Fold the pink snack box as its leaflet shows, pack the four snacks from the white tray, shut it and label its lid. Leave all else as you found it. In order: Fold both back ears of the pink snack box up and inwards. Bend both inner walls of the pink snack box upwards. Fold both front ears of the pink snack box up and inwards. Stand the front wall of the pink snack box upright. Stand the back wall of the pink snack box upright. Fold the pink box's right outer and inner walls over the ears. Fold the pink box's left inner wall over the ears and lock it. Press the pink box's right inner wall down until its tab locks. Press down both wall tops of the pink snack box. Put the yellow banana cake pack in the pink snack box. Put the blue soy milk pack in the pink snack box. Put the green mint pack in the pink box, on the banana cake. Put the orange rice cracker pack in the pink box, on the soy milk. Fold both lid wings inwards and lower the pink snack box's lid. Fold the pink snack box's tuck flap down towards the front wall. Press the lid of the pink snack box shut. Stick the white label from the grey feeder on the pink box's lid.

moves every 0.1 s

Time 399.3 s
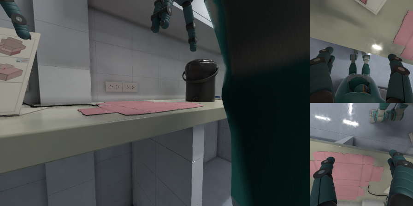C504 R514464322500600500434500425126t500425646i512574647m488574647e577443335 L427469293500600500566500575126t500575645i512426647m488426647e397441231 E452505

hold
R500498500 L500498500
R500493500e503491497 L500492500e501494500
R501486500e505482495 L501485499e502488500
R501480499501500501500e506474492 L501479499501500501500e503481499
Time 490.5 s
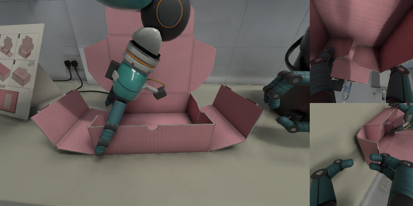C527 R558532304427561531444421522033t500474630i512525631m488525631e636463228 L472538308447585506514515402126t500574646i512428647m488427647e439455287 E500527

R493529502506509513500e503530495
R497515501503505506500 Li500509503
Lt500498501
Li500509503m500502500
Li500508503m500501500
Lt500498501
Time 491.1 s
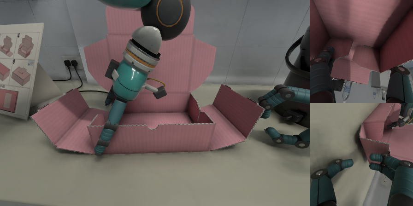C527 R556537304424552538453415522033t500474630i512525631m488525631e637471226 L472538308447585506514515402126t500574646i512428647m488427647e439454287 E500527

Li500507502
R500503501 Lt500499501
R500504501
Lt500498501i500506502
Lm500499500
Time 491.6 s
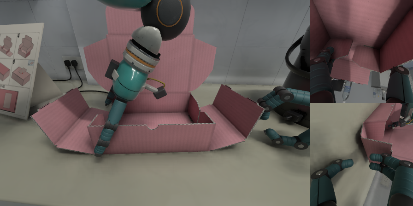C527 R556538304424552538453415522033t500474630i512525631m488525631e637471227 L472538308447585506514515402126t500575646i512427647m488426647e439454287 E500527

Lm500499500
Lt500497501i500506502
R495501502500498500500t500497500i500503500m500503500
R477501506500491500500 Li500505502
R463500509499484500500t500496500i500504500m500504500 Lm500501500
R463499507499483500500t500497500i500503500m500503500 Lm500501500
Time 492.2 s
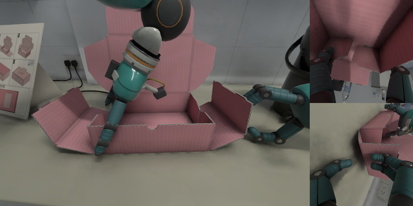C527 R545538306419552525450415514040t500471630i512528630m488528631e634475234 L472538308447585506514515402126t500574646i512427647m488426647e439454287 E500527

R470498502500486500500 Li500505502
R476497498500487500500i500502501
R480496498500488499500
R480494499500489498500 Li500505502
R480492499499490498500
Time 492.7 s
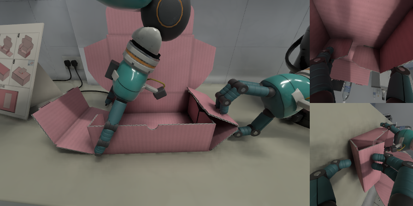C527 R533535305416554506446416502043t500469630i512530631m488529631e629480245 L472538308447585506514516402126t500575646i512427647m488426646e439454287 E500527

R481491499499491499500
R483491499500493500500 Lt500499501i500504502
R484493500500494501500
R485496500500495502500
R487498500 Lt500498501
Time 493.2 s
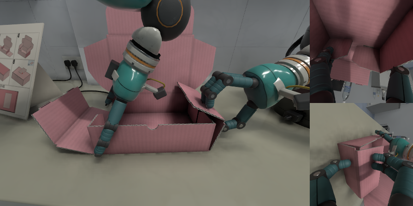C527 R525531303415553495447415496044t500469629i512531631m488530631e624481252 L472538308447585506514515402126t500576645i512426647m488426646e439454287 E500527

R490500500499499499500 Lt500497501
R492502501495499492500
R494504502491499485500
R495505504489499482500e480476525 Lm500502501
R495506503489499481500i500499499
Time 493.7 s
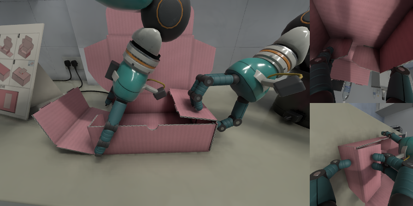C527 R522533304427567487432427503044t500469629i512531631m488530631e618475261 L472538308447585506514516402126t500575646i512426647m488426646e439455287 E500527

R496506503488497481500 Li500504501
R497509502487496482500t500501500
R497509502487495482500
R497509501487495482500t500501500m500499500
R497509501487494484500
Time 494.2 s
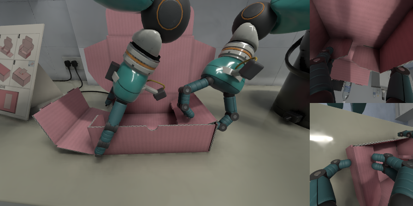C527 R521538304458583463409459511043t500470629i512530630m488530631e601470275 L472539308447585506514516402126t500575646i512426646m488426646e439455287 E500527

R498510500487494486500t500501500
R499510500488494487500i500499500m500498500
R500511500488493487500i500496500m500499500e462504516 Lm500502501
R500513499488492487500t500505499m500496499
R501515498488492487500t500512496i500492497m500490497
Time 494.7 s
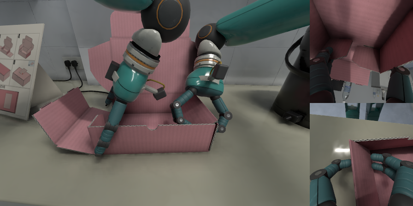C527 R522543303485579440401485505038t500472629i512526630m488529630e581473284 L472538308447585506514516402126t500575645i512425646m488424646e439455287 E500527

R503514499492494491500t500518492i500488495m500485494
R504511500496497496500t500516492i500488494m500486494
R503508500t500515493i500489496m500486495 Li500506503m500506503
R504508500t500515494i500492498m500486495 Lm500507503
R505509500i500492498m500486496 Li500507503m500508503
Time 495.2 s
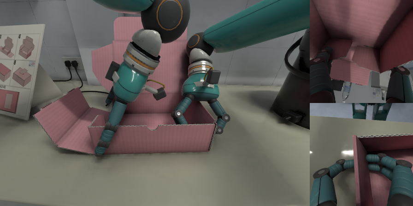C527 R524546303494577437400492500021t500481627i512517627m488521629e573476286 L472538308447585506514516402126t500575645i512424646m488422645e439455287 E500527

R506509500t500515493i500491498m500486495 Li500508503m500509504
R506509499t500515493i500490497m500486495 Lm500509504
R505509499496501501500t500515493i500490497m500487495 Li500508503m500510504
R504507499495498498500i500489497m500488495
R503505499495496495500t500511496i500489496m500489496 Li500509503m500511503
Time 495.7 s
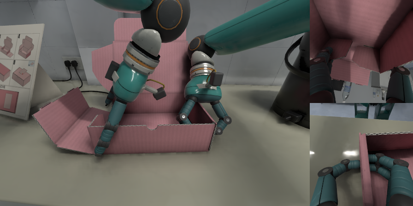C527 R526547302497576435400494499005t500491624i512513627m488513628e573477286 L472538308447585506514516402126t500575645i512425646m488424646e439455287 E500527

Rt500510496i500488495m500489495 Lm500510503
Rt500510496i500486494m500487495 Lm500509503
Rt500510495
R501506498496498499500i500485493 Li500509503
Li500510503
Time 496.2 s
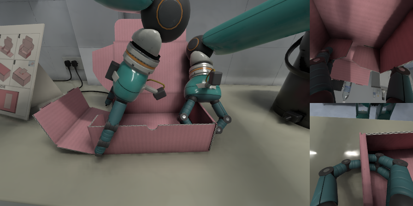C527 R526546303498576435400496498004t500491625i512513628m488513629e572477286 L472538309447585506514516402126t500575645i512425646m488427647e439455287 E500527

Rm500487493
R501506498496498498500 Lm500506502
R501505498496495495500 Li500510504
R501505498495492493500 L499503500497499501500
R500505497495493494500 L499494502492499500500i500510504m500505502
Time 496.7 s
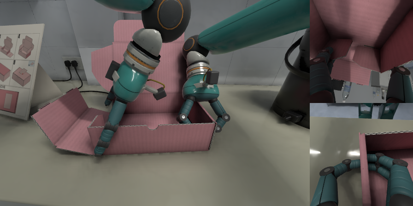C527 R527546303503576435400500495004t500492626i512514629m488514630e569477286 L472538308447584505514514402126t500576645i512426646m488429647e439455287 E500527

Ri500484491m500485492 L499484504487498500500t500497502
Rt500510492i500486493m500486492 L500478505485498500500m500502501
L500476506487498499500t500499501i500505500m500501499
L498478507496499497500t500501499i500499498m500500498
L495480508506500495500i500502497m500504498
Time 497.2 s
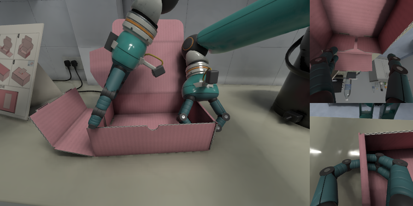C527 R527546303504576435400500494004t500492626i512514629m488514630e569476286 L472527310449585489516497401122t500574647i512435649m488434648e438452287 E500527

L493481508510500494500i500506498m500507498
L496483505510503494500i500508499m500509499
L508488492508514496500i500510499m500510499e492481495
L521494479506525499500t500495501i500501500m500501500e504482496
L527497475505529501500t500481504i500509501m500509501
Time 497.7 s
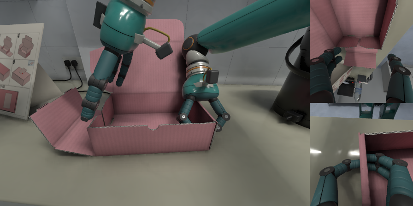C527 R527546303504576435400500494004t500492626i512514629m488514630e569476286 L476519307457589516490513401111t500572646i512444647m488444647e432442284 E500527

L529497476505530500500t500492500i500506500m500507500
L530499479505530500500t500490499i500511500m500511500
L531501481505530500500t500493497i500510496m500510495
L533503484506530500500t500490498i500511492m500512490
L533504487506530500500t500490499i500512486m500513485e521496498
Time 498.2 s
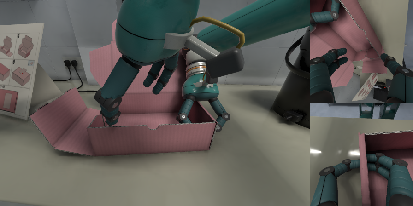C527 R527546303504576435400500494004t500492626i512514629m488514630e569476286 L494519296475585546438523425076t500555646i512460642m488462640e441438283 E500527

L534506491505530500500t500489500i500512487m500512488e519497498
L534507494505530500500t500489496i500511491m500511493
L534508497505531500500t500489492i500510496m500510497
L534509501505530500500t500490489i500509499m500511499
L533511504505530500500t500487487i500512499m500512499
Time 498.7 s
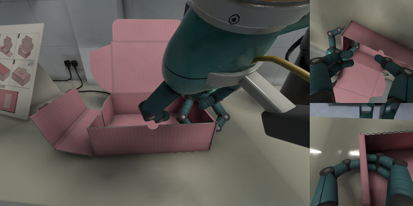C527 R527546303504576435400500494004t500492626i512514629m488514630e569476286 L514523295505579561407527473043t500538637i512476631m488478631e450439283 E500527

L533511506506530500500t500496494i500505500m500505500e505506501
L532511508506530500500t500498496i500505500m500505500e502506502
L529512513505528500500t500500498i500505500m500505500e497508503
L515512525502517499500t500497498e491509504
L503508533501505499500t500496499i500505500m500505500
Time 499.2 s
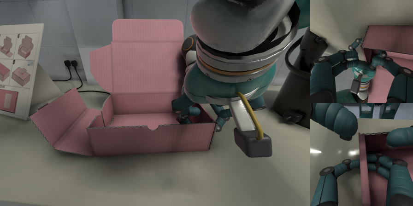C527 R527546303504576435400500494004t500492626i512514629m488514630e569476286 L528529303532574559405527517029t500532630i512485631m488486630e450443284 E500527

L498504522i500505500m500505500
L498501508i500505500m500505500
Li500505500m500505500
Li500505500m500505500
Lt500501500i500505500m500505500
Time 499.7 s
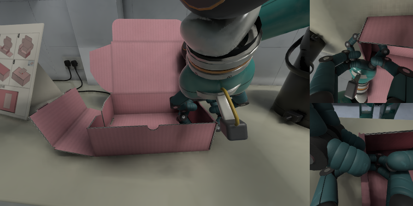C527 R527546303504576435400500494004t500492626i512514629m488514630e569476286 L528529307532574560405527517020t500529630i512492631m488493631e448444284 E500527

Lt500505503i500503500m500501500
L500500499t500499500i500504498m500503498
Lt500501499i500502500m500501500
Lt500499498i500502500
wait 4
Lt500501503i500502499m500503499
Lt500492500i500508495m500508495
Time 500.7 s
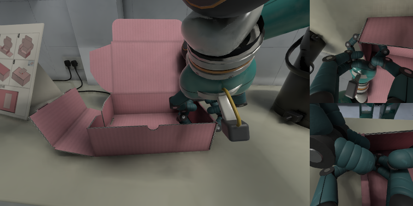C527 R527546303504576435400500494004t500492626i512514629m488514630e569476286 L528529307532574560405527517018t500531629i512496630m488496631e448444284 E500527

L500504501t500500499i500500501m500500501
L500509501i500498501m500498501
Rt500506496i500493497m500493497 L500511500
Rt500500499i500499500m500499500 L500514500t500502500
Rt500499500i500501500m500501500 L500514499i500496505
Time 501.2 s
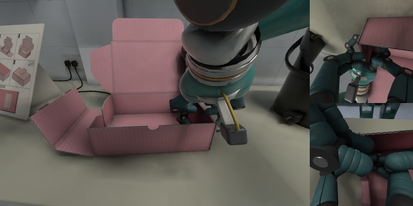C527 R527546303504576435400501494005t500492626i512514629m488514630e569476286 L528531307532573560405528517015t500531629i512500624m488497630e449446285 E500527

Ri500499500m500500499
Ri500499499m500499499 L499512498t500499503i500496505m500503498
Lt500490500i500501503m500509494
Rt500501500 Lt500483496i500505500m500513491
Ri500498499m500498499 Lt500484494i500506500m500511492
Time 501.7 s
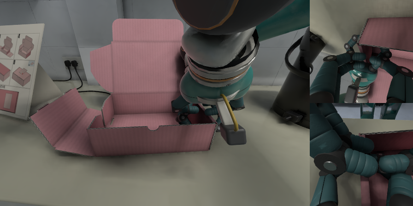C527 R527546303506575435400502493007t500491626i512515630m488516630e568476287 L528531308532574560405528517004t500523630i512501622m488503626e449446285 E500527

Ri500497499m500497499 Lt500484490i500507500m500506496
Lt500489493m500502500
Li500506502
Ri500496499m500496499 L496512497t500494497m500502499
L496513498t500494497
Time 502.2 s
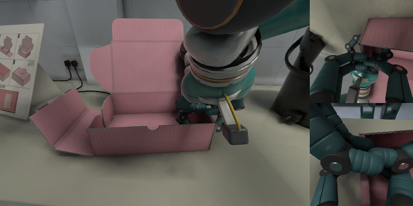C527 R527546303506576435400502493007t500492627i512515630m488515630e568476287 L529531308532574560405528517000t500513625i512503622m488506624e449446285 E500527

L496514498t500493496
Ri500496498
hold
Rm500496498 Lt500494496
Ri500496498
Ri500495498
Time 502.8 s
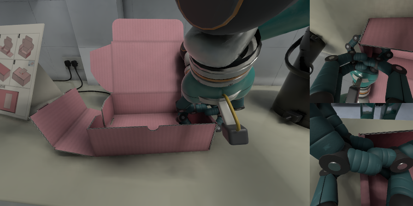C527 R527546303506575435400502493006t500492627i512515630m488515630e568476287 L529531308532574560405528517000t500512625i512503622m488506624e449446285 E500527

Rt500502500m500494498 L496507492
Rt500509495i500490495m500489495 L497494482
Rt500514491i500486492m500485492 L488483477498501498500t500494497i500503501m500502499
Rt500513491 L471476483496502494500t500496501i500495503m500495503e459480495
Rt500513491i500485492m500485492 L457480487493503492500t500500503i500486505m500486505e439483493
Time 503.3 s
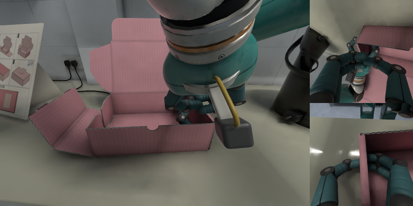C527 R527546303506576435400501493004t500493627i512514630m488514630e568476287 L520523299537575555407533517000t500511626i512503626m488504626e441441284 E500527

L452483490492503491500t500501504i500485506m500485506e430488488
L452486491492503491500t500503502i500486504m500485504e427493482
L452487493492503492500t500503502e427493473
R500506496 L450490495491503492500t500504501i500494501m500493501e429494464
L450491496491503491500e434492455
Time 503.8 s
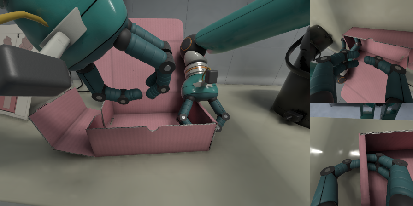C527 R527546303506575435400501493004t500493627i512514630m488514630e568476286 L493516294552575541415550516011t500515630i512487631m488486631e401436271 E500527

L451493497491503492500t500504500i500496500m500496500
L453495498492503493500
L460497499493502493500t500503500i500496500m500497500
L474498501495502495500e490485476
L484500502497501497500e499488488
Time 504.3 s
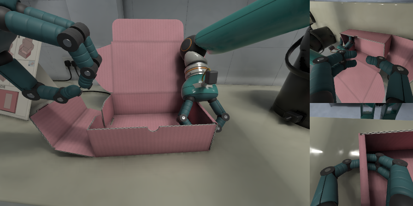C527 R527546303506575435400501493004t500493627i512514630m488514630e568476286 L473513293563572530423562513019t500519630i512482631m488482631e382428249 E500527

L488502501497501498500t500501500m500499500e500492492
L489501501498501499500e498496493
L490501502499501498500e490508492
L489501501498501498500e480522488
L487501500498501498500e476527484
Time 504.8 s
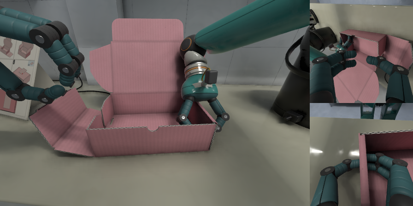C527 R527546303506576435400501493004t500493627i512514630m488514630e568476286 L467513293566570527425565512020t500519629i512482631m488482631e377431243 E500527

L487501500498501498500e482523486
L481502502497501497500t500502500i500498500m500498500e483522483
L469505504494502495500e480526476
L460507505493503493500t500503500i500497500m500497500
L456513506493503492500
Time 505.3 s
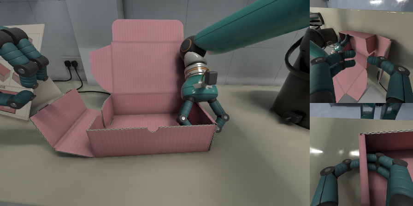C527 R527547303506576435400502493004t500493627i512514630m488514630e568477286 L451515295573566519432573508025t500521629i512480631m488480631e366444232 E500527

R500506496 L457521508492503491500t500504500i500496500m500497500
L465531511492503491500t500503500i500497500
L477539512493503491500t500504500i500496500m500496500e500531520
L492543511493503492500e501541522
L502543509493502493500e503546521
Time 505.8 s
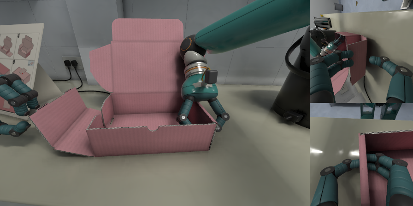C527 R527546303506576435400502493004t500493627i512514630m488514630e568476287 L439533300583555506445583500034t500526629i512475631m488475631e365459237 E500527

L505528506496501495500e503531512
L502513501
hold
hold
L517501498499498500500t500502501i500499500m500499500e500504501
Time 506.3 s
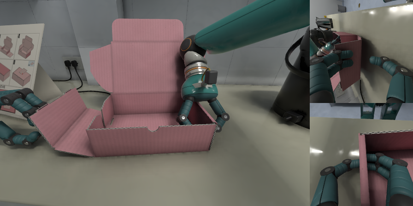C527 R527546303506576435400502493004t500493627i512514630m488514630e568476286 L440538301585553504447585498035t500526629i512475631m488475631e365467240 E500527

L533500497499497500500t500503501i500497500m500497500e501509502
L535499498t500504500i500496500m500496500e502511504
L528497502m500496500e503509506
L523498502i500497500m500496500e503509507
L520496502e503507505
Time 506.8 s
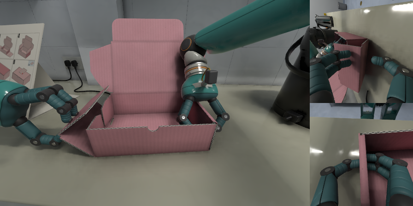C527 R527546303506575435400502493004t500493627i512514630m488514630e568476287 L456537300585553506448585496043t500530629i512471631m488470631e367472243 E500527

L519494502500500501500i500498500e503505505
L519492502500500502500i500499500e503502506
L518491502m500501500
L517490502
L516492502
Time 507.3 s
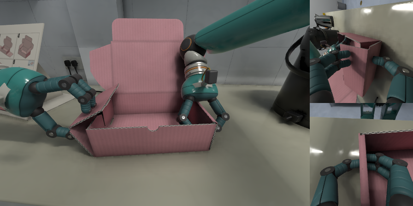C527 R527546303506576435400502493004t500493627i512514630m488514630e568476287 L465533301584554506446584496045t500532630i512470631m488469631e369473247 E500527

L514496502500500498500i500501500
L511498502t500501500
L509500501500500501500t500498500i500503499m500503499
L508502502495501507500t500499500i500501500m500501500
L505505503489501514500t500498500m500499500
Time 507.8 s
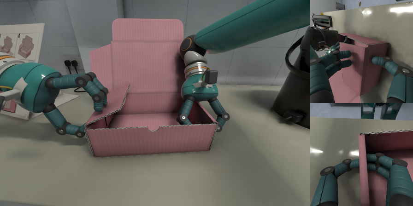C527 R527546303506576435400502492004t500493627i512514630m488514630e568476287 L471532302581559502441581492043t500532629i512471630m488471630e372472251 E500527

L505505503487502517500i500499500m500499500
L505506503487502517500i500499500e524478529
L504508503486503517500t500499501
L504509502485504518500
L504509502485505518500m500500501
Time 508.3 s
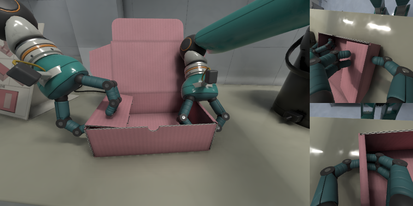C527 R527546303506575435400502492004t500493627i512514630m488514630e568476287 L472535302557580480418554479044t500531629i512470630m488470630e385462266 E500527

L503509502485506516500t500498500
L502510501485506514500i500501500
L501510500486506513500i500500501
L501511499486506512500t500497499i500502499m500503499
L500511499486507512500t500497499i500502499m500504499e537508518
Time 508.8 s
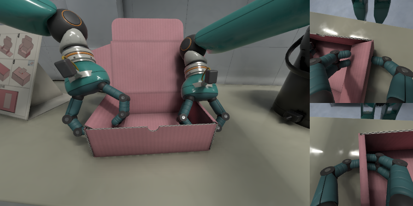C527 R527546303506576435400502492004t500493627i512514630m488514630e568476287 L472540301533582453406525478042t500529629i512471630m488470631e402464279 E500527

L499513499486508512500e540511517
L499514499487508511500t500497499i500502499m500504499
L497515498490506508500t500497500i500503500
L496512499495503504500t500496499m500503499
L495508499i500503500m500504499
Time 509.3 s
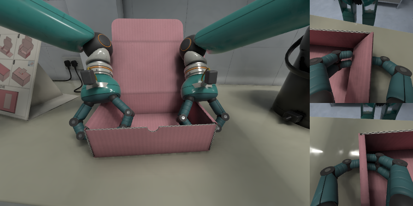C527 R527546303506576435400502492004t500493627i512514630m488514630e568476286 L471546301516577438401509486035t500525628i512475629m488472630e418470285 E500527

L494507499t500496499i500503499m500505499
L493507499498500500500i500503499m500506499
L492507498t500496499i500503499m500507498
L491508498i500503500m500509498
L490508498497499500500t500496499i500503499
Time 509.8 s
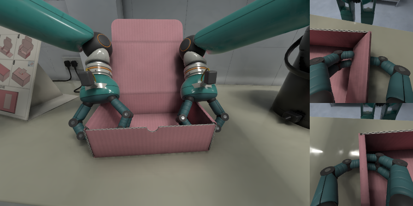C527 R526546303506576435400501492004t500493627i512514630m488514630e567477287 L470546301514578439401508488030t500522627i512478629m488472630e418470285 E500527

L489508497495501502500t500496499i500504500
L489508497493502504500t500495498i500505499m500510497
L491508497493501503500t500496499m500511497
Lt500496499i500506498m500511497
Lt500496499i500506498m500511496
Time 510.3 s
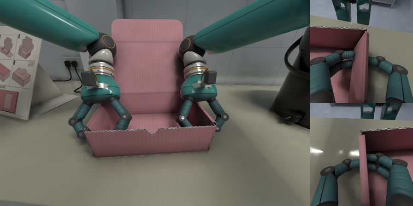C527 R526546303506576435400502492004t500493627i512514630m488514630e567477287 L469546300508577437400503491023t500517626i512480629m488475631e420470286 E500527

Lt500495499i500507498m500512496
Lt500495498i500507498m500512496
Lt500494498i500508498m500512496
Lt500493497i500508497m500513495
Lt500492497i500509497m500513495
